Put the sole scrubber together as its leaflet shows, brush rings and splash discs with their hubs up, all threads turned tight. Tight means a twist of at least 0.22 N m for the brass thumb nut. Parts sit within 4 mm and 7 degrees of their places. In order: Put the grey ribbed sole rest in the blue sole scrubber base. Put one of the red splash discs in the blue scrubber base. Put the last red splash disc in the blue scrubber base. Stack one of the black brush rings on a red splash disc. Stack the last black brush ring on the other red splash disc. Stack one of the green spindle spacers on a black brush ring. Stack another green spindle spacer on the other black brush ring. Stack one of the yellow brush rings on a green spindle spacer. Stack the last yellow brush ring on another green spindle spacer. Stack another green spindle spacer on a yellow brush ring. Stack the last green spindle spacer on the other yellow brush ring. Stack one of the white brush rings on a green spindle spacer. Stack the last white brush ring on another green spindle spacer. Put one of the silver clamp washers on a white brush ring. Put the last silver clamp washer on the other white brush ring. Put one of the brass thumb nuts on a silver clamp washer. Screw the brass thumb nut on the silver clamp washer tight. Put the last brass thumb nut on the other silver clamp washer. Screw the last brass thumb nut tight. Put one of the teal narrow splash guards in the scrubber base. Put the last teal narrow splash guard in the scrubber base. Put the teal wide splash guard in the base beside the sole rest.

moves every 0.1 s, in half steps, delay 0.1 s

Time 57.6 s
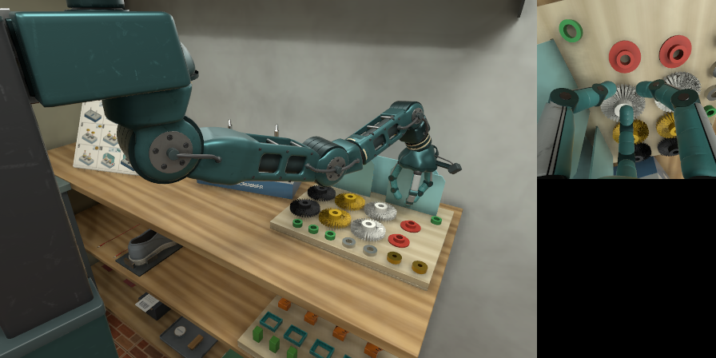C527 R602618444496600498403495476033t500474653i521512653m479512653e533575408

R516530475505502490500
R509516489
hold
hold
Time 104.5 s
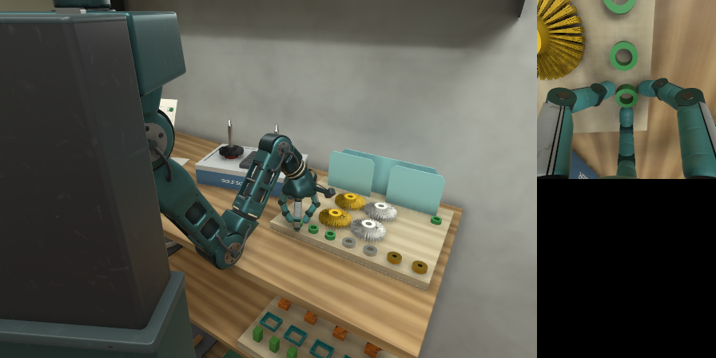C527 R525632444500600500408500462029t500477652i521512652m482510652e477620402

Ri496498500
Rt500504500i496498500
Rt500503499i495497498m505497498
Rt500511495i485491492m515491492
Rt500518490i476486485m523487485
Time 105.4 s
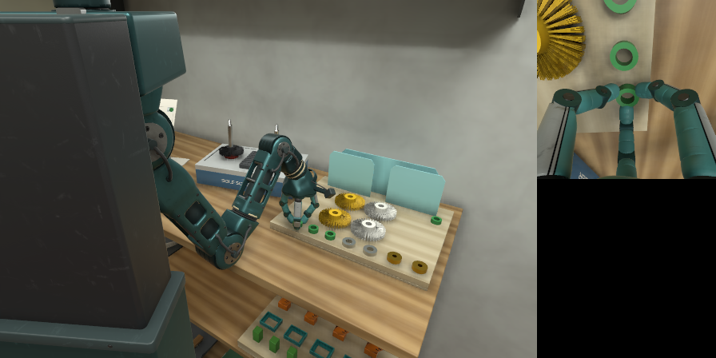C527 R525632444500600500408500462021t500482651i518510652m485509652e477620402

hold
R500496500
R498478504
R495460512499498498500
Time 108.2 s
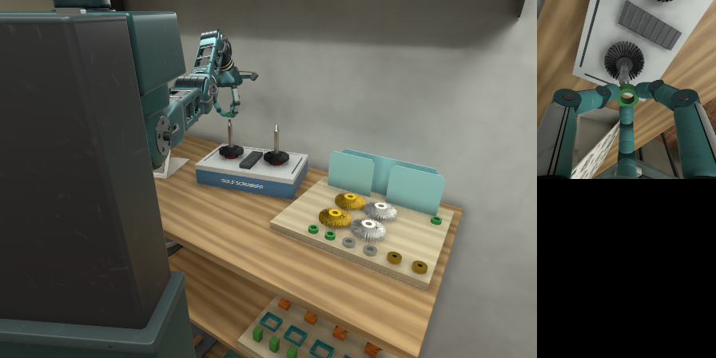C527 R470580536500600499460499409021t500482651i518510651m485509651e458547459

hold
Rm523488485
Ri477488487m523488486
Ri477488487m523488486
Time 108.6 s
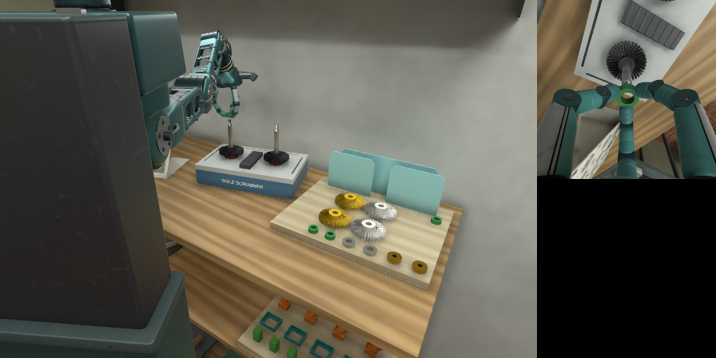C527 R471580536500600500459500409021t500482651i518510651m485509651e458547459

Ri477488487m523488486
R502500499i477488487m523489486
Rt500515492i477488487m523489486
Ri477488487m523489486
Ri477488487m523489486
Ri477488486m523489485
R500508500i477488486m523488485
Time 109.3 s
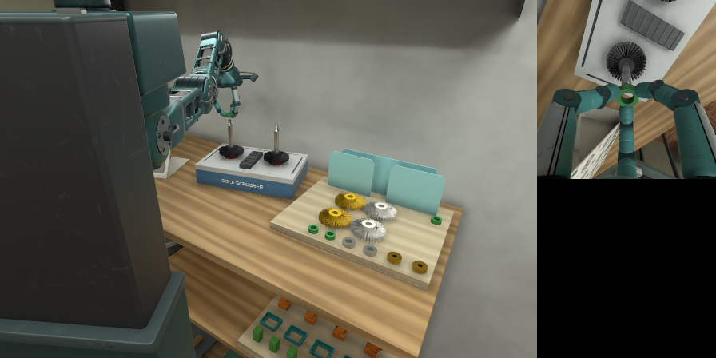C527 R471580536500600500459500409021t500482651i518510651m485509651e458548459

R498522501t500516492i477488486m523488485
R498532501i476488486m523488485
R500538500i476488486m523488485
R500544500i476488486m523488485
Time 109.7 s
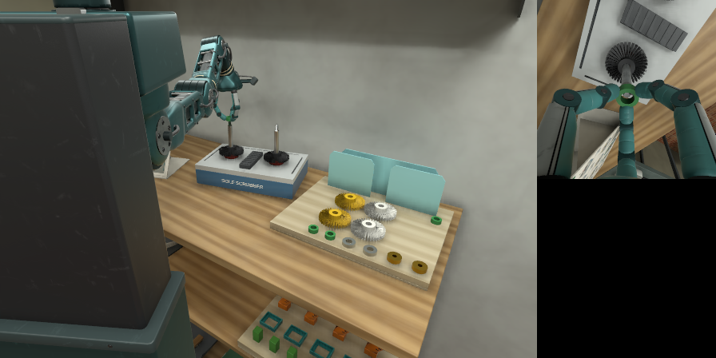C527 R471585536500600499459500409021t500482651i518510651m485509651e458553459

R500554500i476488486m523488485
R502566499i476488486m523489485
R502576499i476488486m523489485
R502570499i476488486m523489485
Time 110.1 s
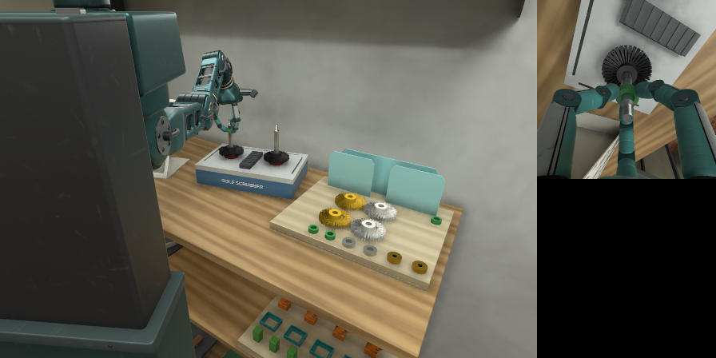C527 R470598536500600499459500409021t500482651i518510651m485509651e458562457

R502550499i476488486m524489485
R502528499t500508496i487494494m513494494
R502512499t500499500i499500500m501500500
Ri501500500m499500500
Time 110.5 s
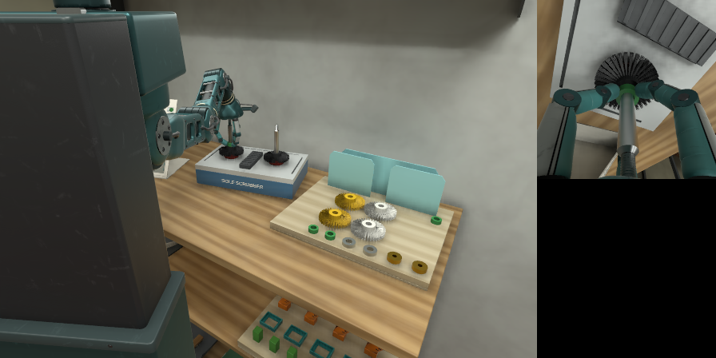C527 R470608536500600499459500409022t500481651i518510652m484509651e458567456

Rt500499500i501501500m499501500
Rt500499500i502501500m499501500
R500500500t500498500i502501500m499501500
Rt500496500i503502500m497502499
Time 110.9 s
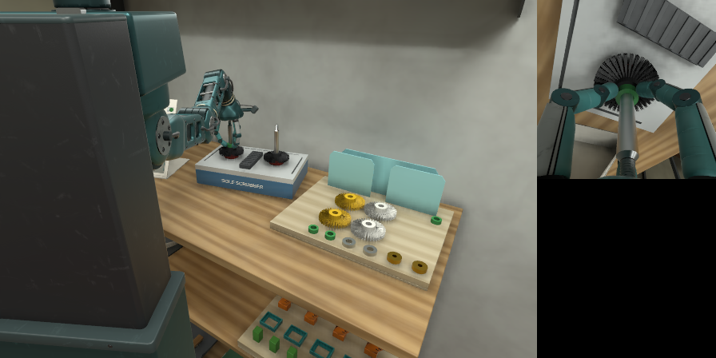C527 R471608536500600499459500409027t500479652i520511652m482510652e458567456

Ri502501500
Rm497502500
Rt500498500i501501500
Rt500498501m498501501
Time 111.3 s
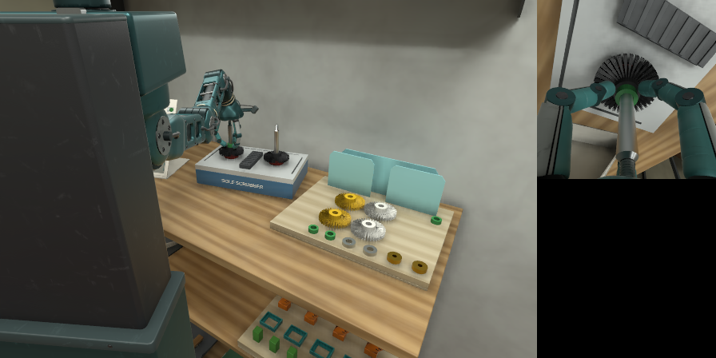C527 R471608536500600500459500409035t500474652i523513652m478513652e458567456

R500500500t500498501m498501501
hold
Rt500499500
Ri501500500
R500488500
R500464500
R500436500
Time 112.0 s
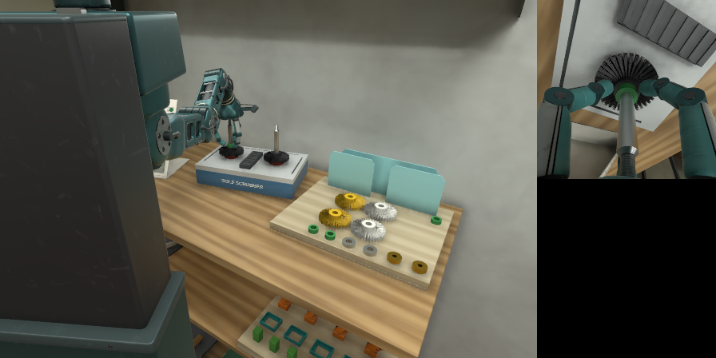C527 R471605536500600500459500409037t500473652i523514652m477513652e458565457

R500412500
R499404498
R499408498
R505428490500502500500
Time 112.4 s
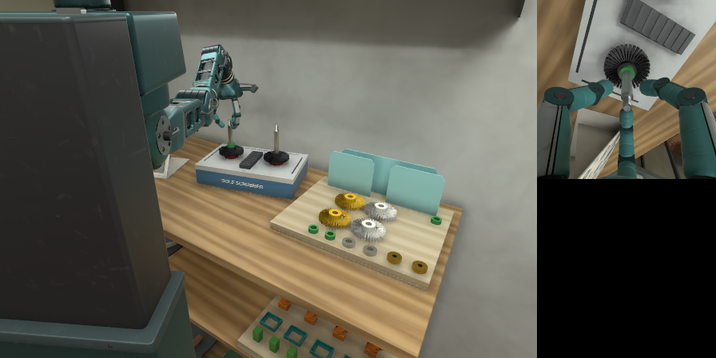C527 R470585536500600500459500409037t500473652i523514652m477513652e458552459

R519454476500508500500
R535486454500514500500
R547512436500518500500
R558530424499522498500
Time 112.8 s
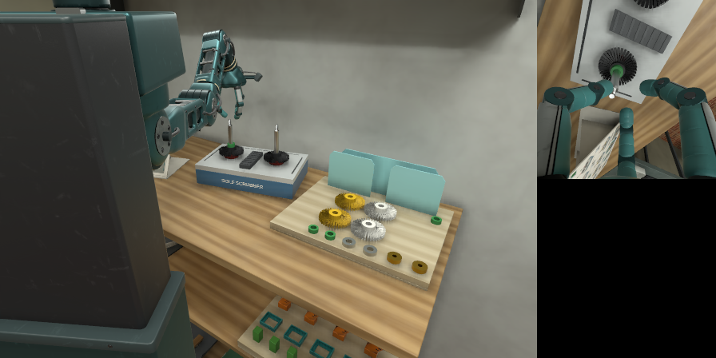C527 R477580526500600501451501413037t500473652i523514652m477513652e461561457

R563540423499524498500
R563542423499524498500
R561542421497524500500
R561542421497524500500
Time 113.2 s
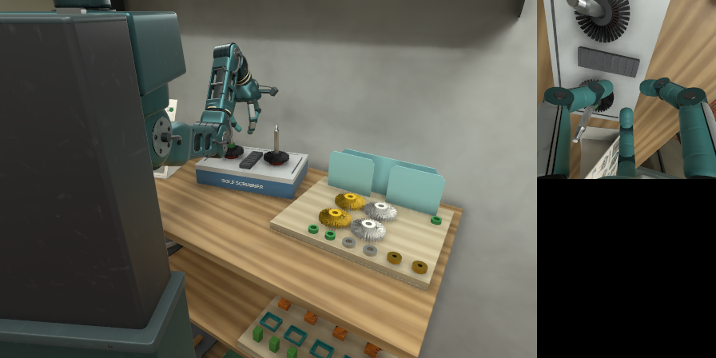C527 R491589509501600501436502423037t500473652i523514652m477513652e468579450

R563544423500524500500
R563542423500524500500
R563542423499524498500
R561542424499524498500
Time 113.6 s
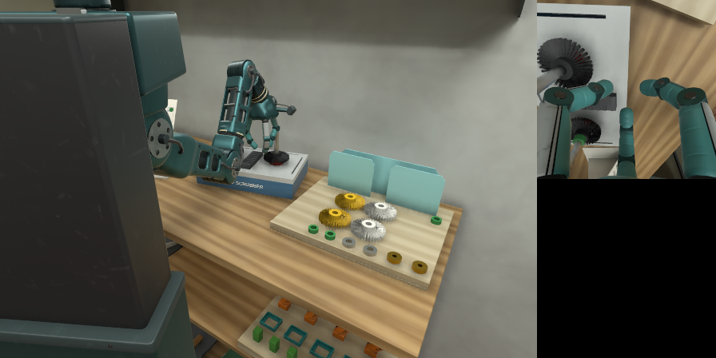C527 R504598492502600502423502436037t500473652i523514652m477513652e475592441

R561542424499524498500
R561542424499524498500
R560540422500524500500
R559538421500524500500
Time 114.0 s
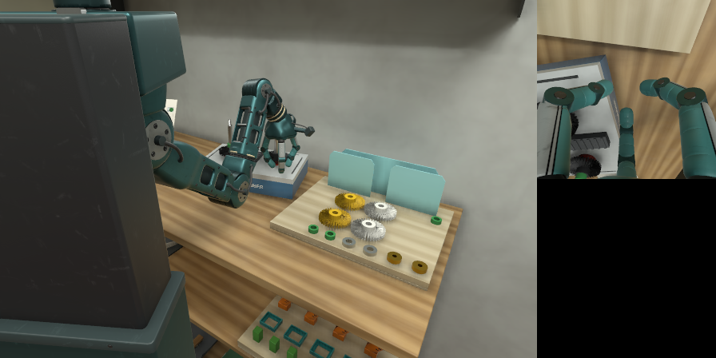C527 R517607475502600502413503451037t500473652i523514652m477513652e481602429

R559534418500524500500
R556532418498524501500
R553530415498524501500
R555530413498524501500
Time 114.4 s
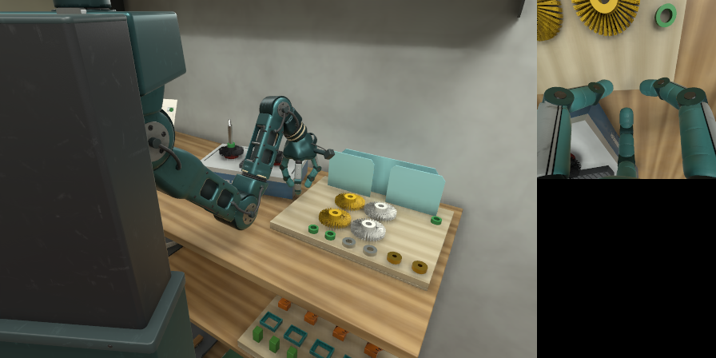C527 R530614456502600501405502468037t500473652i523514652m477513652e486608418

R555530413498526501500
R553528415498526501500
R550526417498522501500
R542524429498520501500
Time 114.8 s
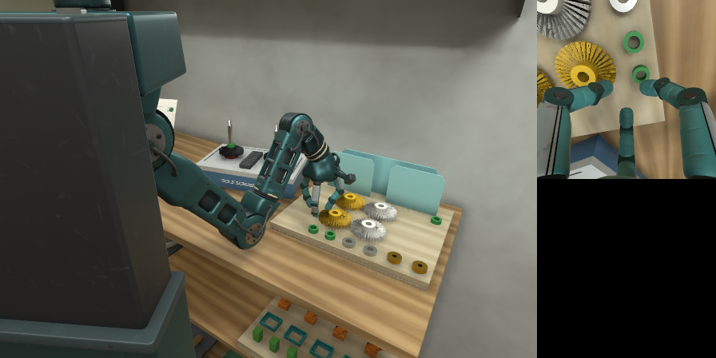C527 R541621437500600501401500486037t500473652i523514652m477513652e490612407

R531518447497516500500
R518510469497508500500
hold
R502500499
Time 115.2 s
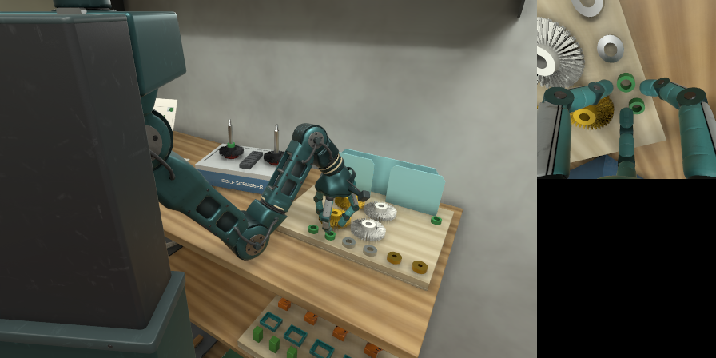C527 R546623430500600500400500494037t500473652i523514652m477513652e491614403

hold
hold
R501522502
R500542503
R498542501502502499500
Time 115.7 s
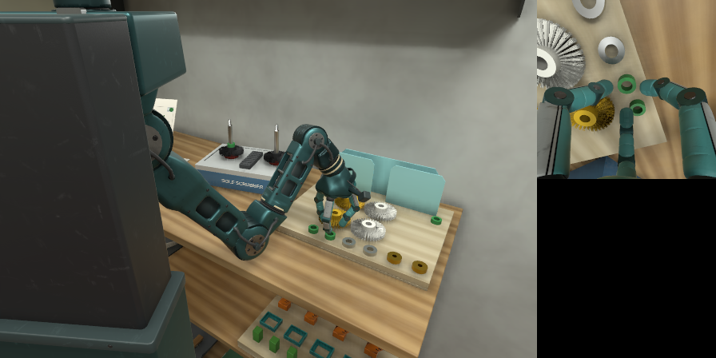C527 R546627430500600499400500493037t500473652i523514652m477513652e489615401

R500530500
R500518500500500500500
hold
Rm499501500
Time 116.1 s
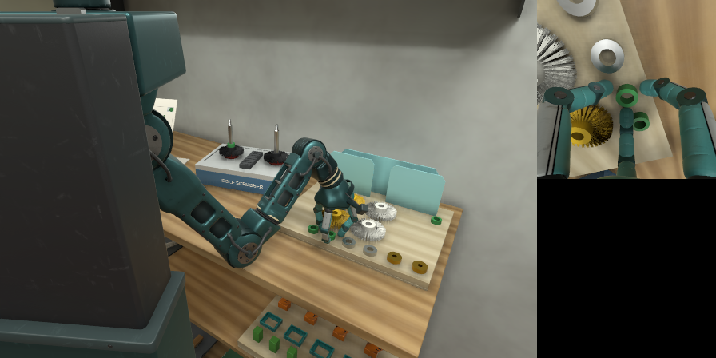C527 R546632430500600500400500494037t500473652i523514652m477513652e487617400

Rt500502500i498499500m502499500
Rt500504500i494496500m504498500
Ri492495500
Rt500504500i496498500m504498500
Rt500504500i496498500m504498500
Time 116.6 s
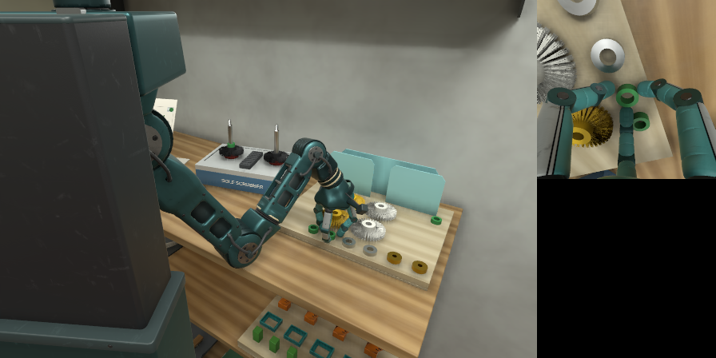C527 R546632430500600500400500494028t500476652i518510652m480511652e487617400

Rt500504500m504498500
Rt500502500i500500501m501499500
Rt500508497i490494495m510494495
Rt500515492i481489488m519489488
Rt500518491i477487485m523487486
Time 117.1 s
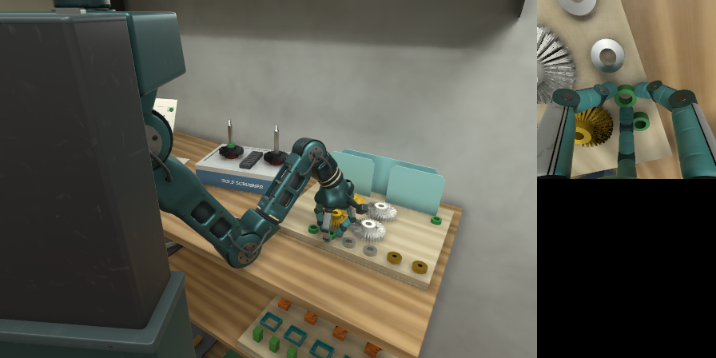C527 R546632430500600500400500494023t500479652i516509652m483510652e487617400

Rt500516492i480489488m521488488
Rt500517492i480488488m522487487
Rt500518491i479488487m523487486
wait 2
R498480504
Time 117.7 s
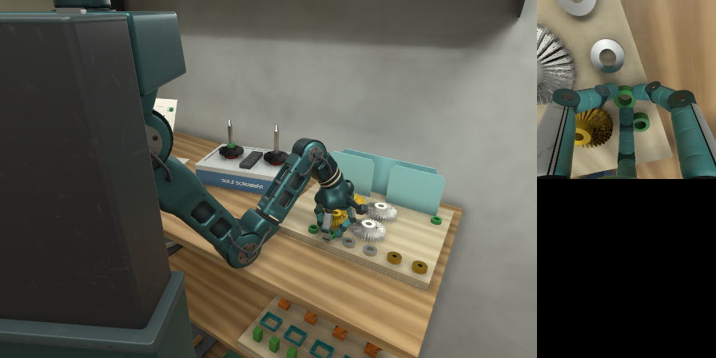C527 R546632430500600500400500494021t500480652i514508651m483510651e487617400

R496460514500498500500
R491454542500492500500
R482456568500486500500
R474454583500482500500
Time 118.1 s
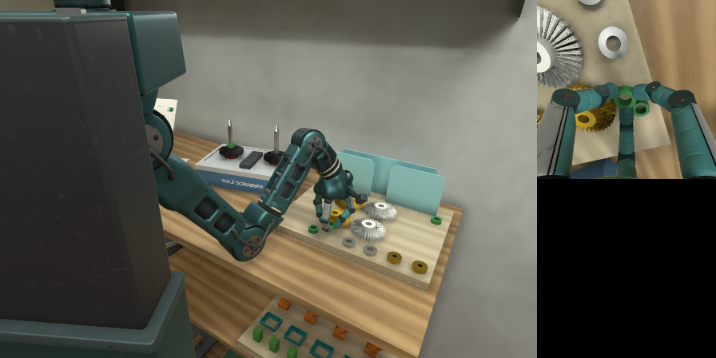C527 R545624436500600500401500490021t500480652i514508651m483510651e490612407

R471450589501482502500
R468448588500482503500
R465446585500480500500
R464444584500480500500
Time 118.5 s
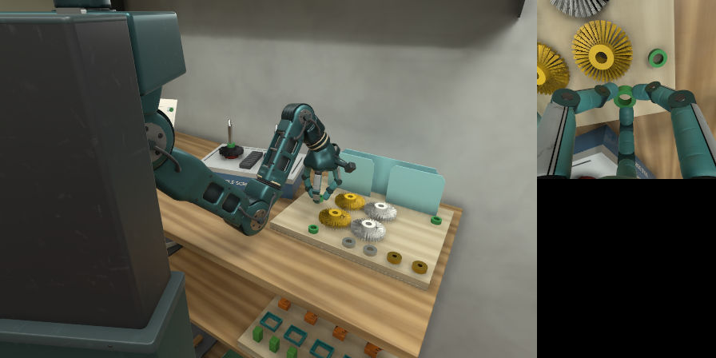C527 R538613456500600500403499476021t500480652i514508651m483510651e491603420

R464444584501480502500
R464444584503480500500
R464444584502480499500
R465444585500480500500i480489488m522486486
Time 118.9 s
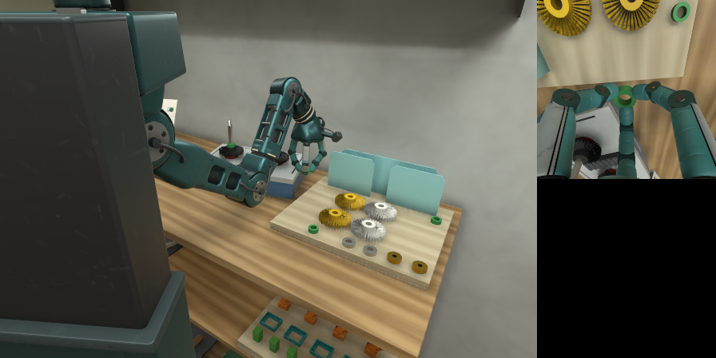C527 R530601474500600500408500461021t500480652i514508651m483510651e490591433

R465444585501480502500
R464444584503480500500
R464444584502482499500
R464446584502482499500
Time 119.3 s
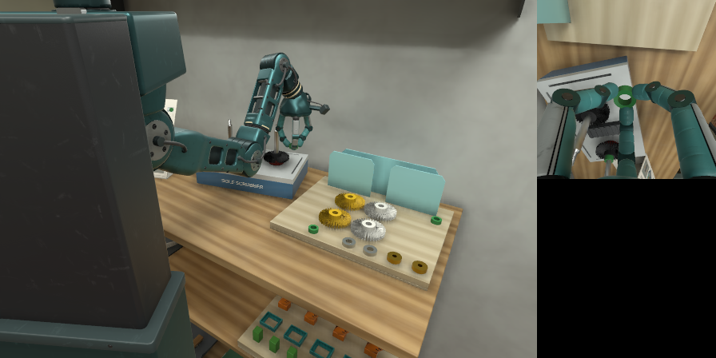C527 R522589493500600500415499448021t500480652i514508651m483510651e486576445

R464448587503480500500
R466462590503478500500
R469476587502480499500m522486486
R478496569502484499500m522486486
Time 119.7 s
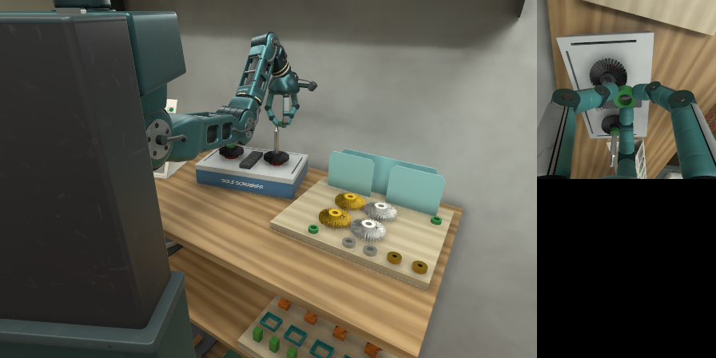C527 R515579512500600499424499435021t500480652i514508651m483510651e481558453

R486508549503490500500m522486486
R495510522503496500500m522486486
R500504506m522486486
Rm522486486
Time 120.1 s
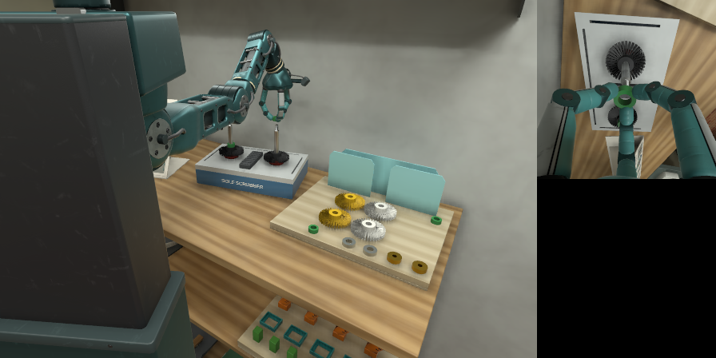C527 R512580521500600500428499430021t500480652i514508651m483510651e480553454

Rm522485486
R500502500m522485486
R502514499i480489488m522485486
R503528497m522485486
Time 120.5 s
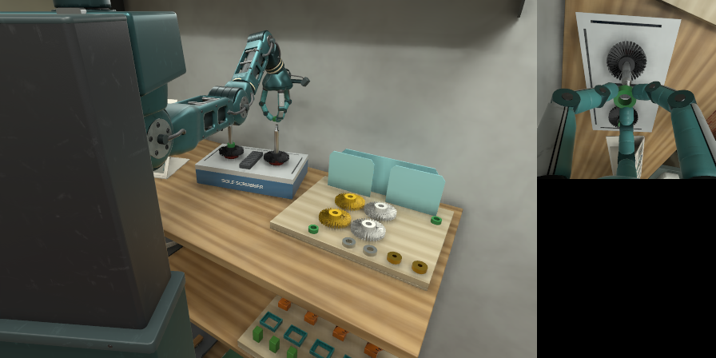C527 R512580521500600500428500430021t500480652i514508651m483510651e480554454

R503536497t500518490m522485486
R502540499m522485486
R500550500i480489488m522485486
R500558500t500519490i479489487m523485485
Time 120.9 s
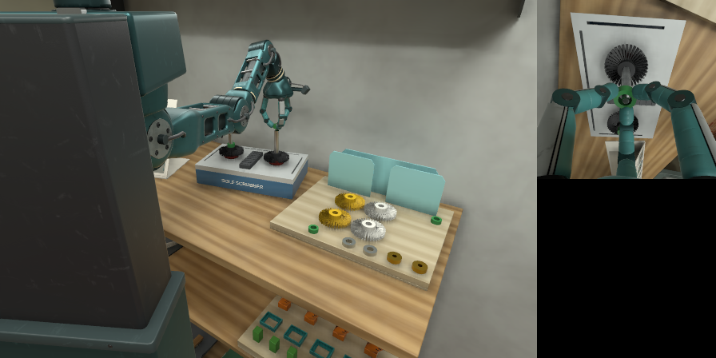C527 R513589521500600500428500431021t500480651i514508651m483510651e480561453

R501572502i478488486m524484484
R501578502t500520490i478488486m524484484
R502564499i478488486m524484484
R500544500t500515492i483490490m519487488
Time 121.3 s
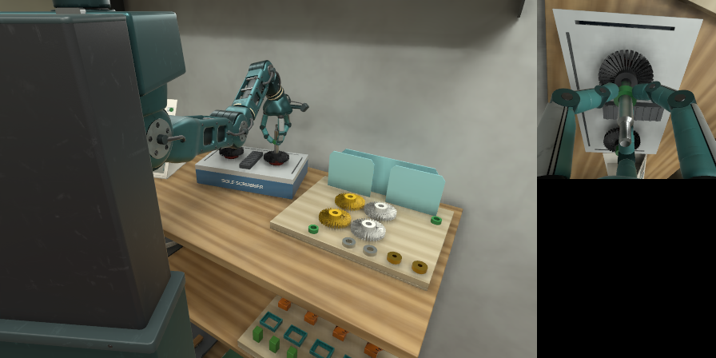C527 R512604521500600500428500430020t500480651i514508651m483510651e479570450

R501522502t500505498i494497497m507495497
R500506500t500499500i501500500m499500500
Rt500499500
Rt500498500i501501500m499501500
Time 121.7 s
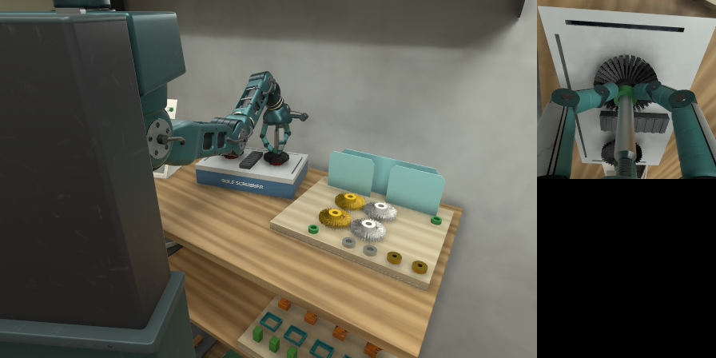C527 R512608521500600500428500431024t500479652i516509651m482511652e478572450

Rt500498500i502501500m499501500
Rt500497500i503502500m497502500
hold
Ri504502500
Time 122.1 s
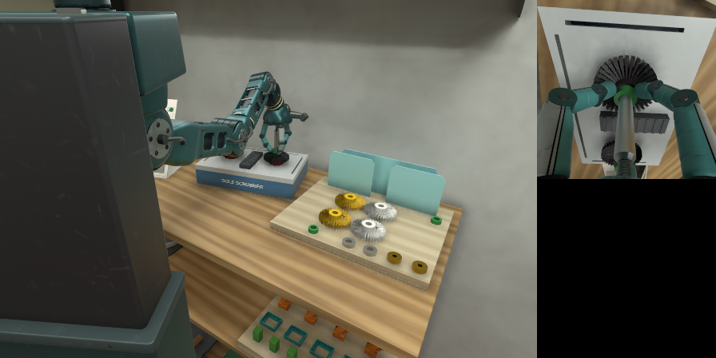C527 R513608521500600500428500431029t500476652i518510651m479512652e478572450

Rt500498500i504502500m498501500
R500500500i504502501
Rt500498501
hold
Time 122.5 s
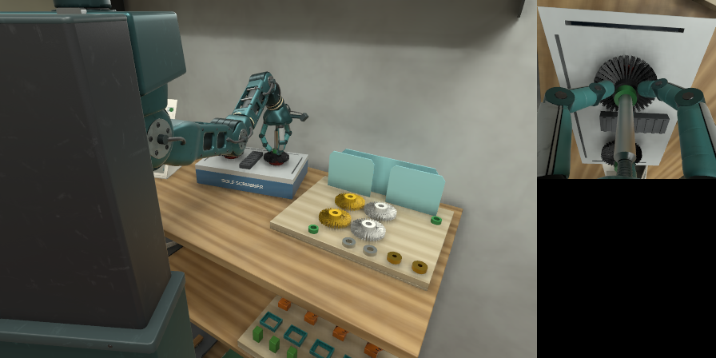C527 R513608521500600500428500431037t500473653i523513652m477513652e479572450

hold
Rt500497501i503502501m497502501
Rt500483504i515509504m485509504
Rt500466505i532519505m469518505
Rt500454501i543525500m461523501
Rt500459496i537521496m463522496
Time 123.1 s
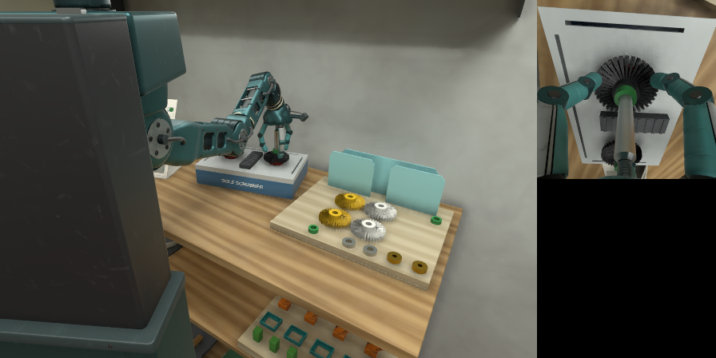C527 R513608521500600500428500431098t500442658i550529658m451528657e479572450

Rm476514495
Rt500488497
Rt500496499
hold
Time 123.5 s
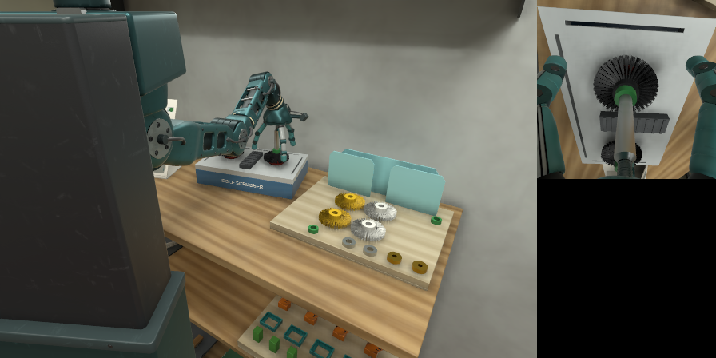C527 R513608521500600500428500431148t500416653i572542653m428542653e478572450

hold
R500476500t500510500i496498500m504498500
R500450500t500513500i491495500m509495500
R500422500i490494500m510494500
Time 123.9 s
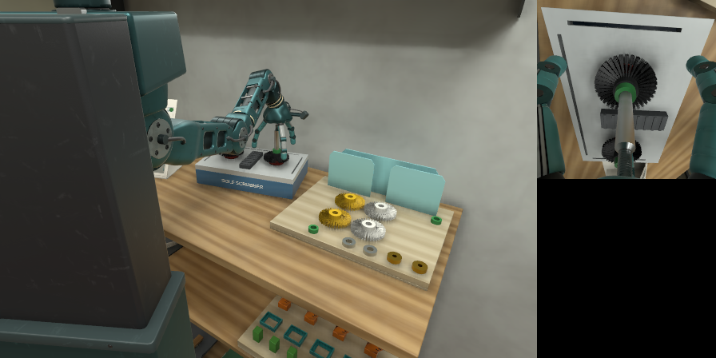C527 R513603521500600500428500431139t500424653i568539653m431540653e479569451

R500406500t500507499i490495499m509495499
R500406500t500505500i491495500m509495500
R500420497t500505500i490494500m510494500
R511448488499500498500t500505500i489494500m511494500
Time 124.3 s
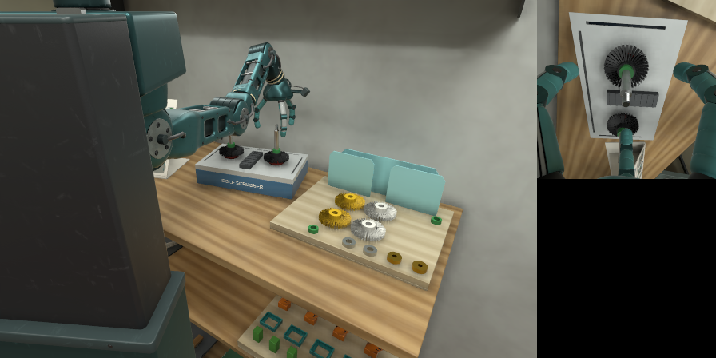C527 R513583521500600500428500431116t500432653i556533653m443533653e480557453

R522478473t500506500i490494500m510494500
R538508455499502498500t500507500i490494500m510494500
R549528437499506498500t500508500i490494500m510494500
R555540426499508498500t500508500i490494498m510494499
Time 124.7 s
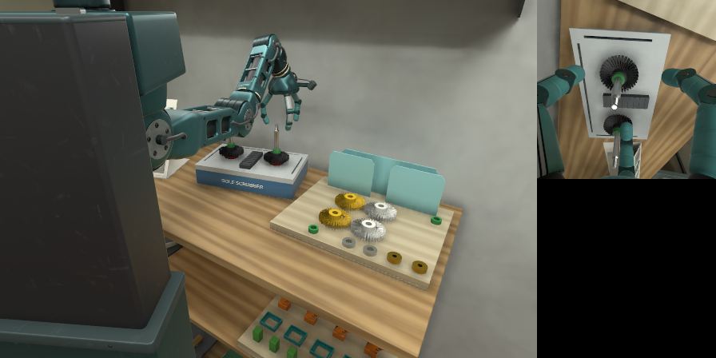C527 R520583511501600500427501432092t500440653i544526653m455526653e484564450

R554546422499508498500t500509500i490494493m510494494
R551548422499512498500t500509500i490494489m510494490
R553550423500514500500t500509499i489494486m511494485
R559552431500516500500t500511494i496498493m504498493
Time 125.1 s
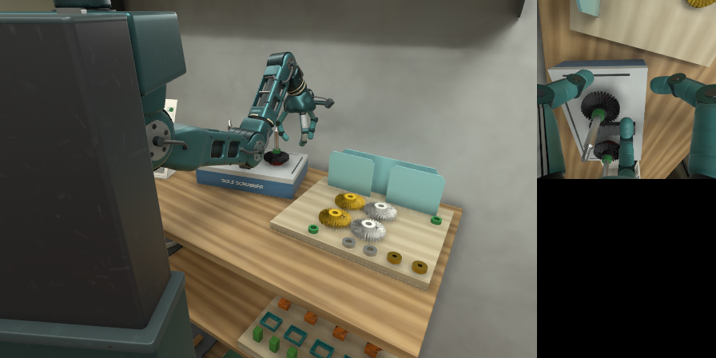C527 R532594494502600500421502439064t500451653i531518642m469518643e491580440

R566554438500516500500t500512490i497498494m503498493
R571556444500516500500t500511488i499499498m502499497
R573560450500516500500t500510491m502499499
R573562453500520500500t500508499i494497497m506497497
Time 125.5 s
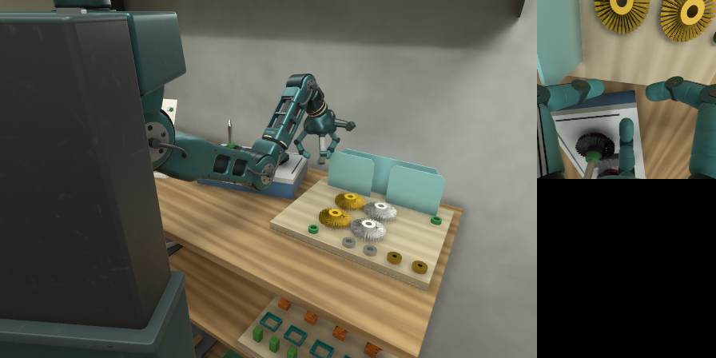C527 R547606481502600500414502449049t500465640i528516637m472516637e497588431

R571564457500524500500t500497504i499500500m501500500
R573562469501524502500t500499499
R572556480501522502500t500501496i499499499m501499499
R560540490500518500500t500508494i493496496m507496496
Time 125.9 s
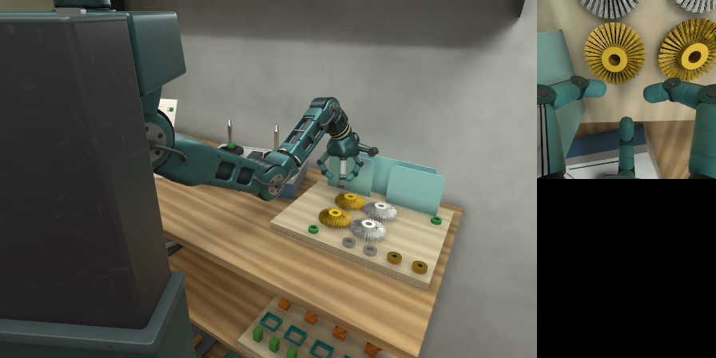C527 R563620474500600500406500465046t500467640i526515636m474515636e503588425

R543526498500512500500t500502497i501501500m499501500
R521512500500506500500t500500498
R506502500
hold
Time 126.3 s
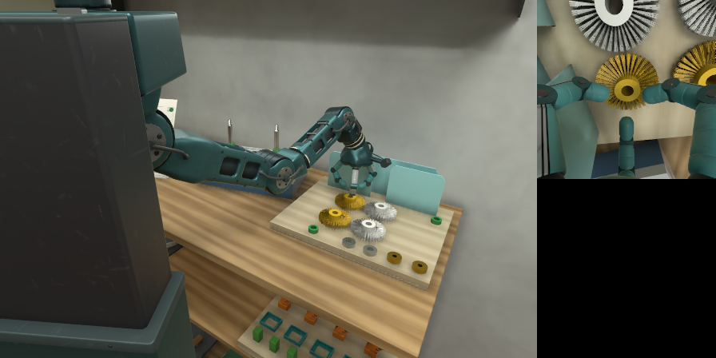C527 R569624473499600500404499470044t500469637i526515636m474515636e506585425

hold
hold
hold
R498500501
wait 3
R498520501
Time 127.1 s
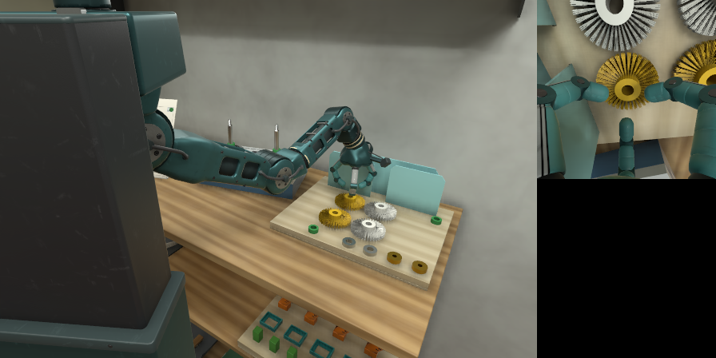C527 R569624473500600500405500470045t500469637i527516636m473516636e506585425

R497540500
R499542498
R500530500
R500518500
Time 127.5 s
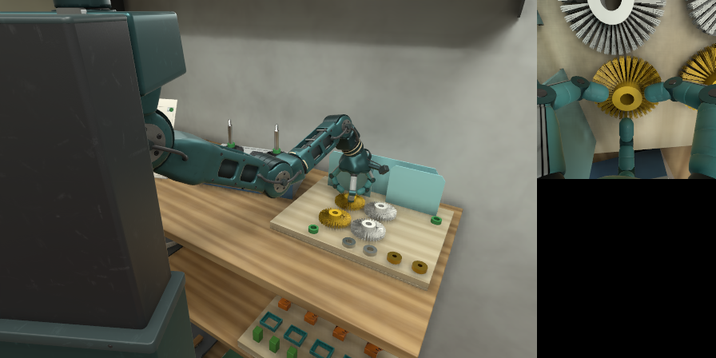C527 R569631473500600500405500470045t500469637i527516636m473516636e505587424

hold
hold
Rt500501500i498499500m502499500
Rt500507500i496498500m504498500
Rt500509500
